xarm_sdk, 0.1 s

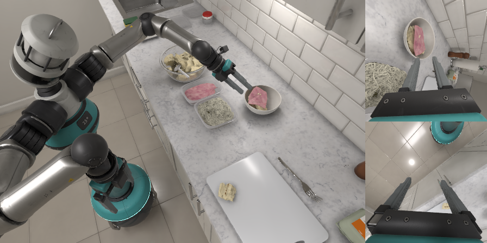R 372 -208 193, 0 0 -100, 0 100 0, 80. L 597 337 139, 75 4 -66, 66 -6 74, 33. Camera 658 -362 812, -27 55 -79, 93 35 -8
right.set_servo_cartesian([371.5, -208.1, 193.0, 180.0, 0.0, -180.0])
right.set_gripper_position(850)
left.set_servo_cartesian([597.0, 337.3, 138.8, 131.7, -4.2, 89.5])
left.set_gripper_position(355)

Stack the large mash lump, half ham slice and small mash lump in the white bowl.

right.set_servo_cartesian([371.6, -208.2, 193.0, 180.0, 0.0, -180.0])
left.set_servo_cartesian([594.5, 282.7, 134.3, 135.3, -12.9, 80.3])
left.set_gripper_position(552)
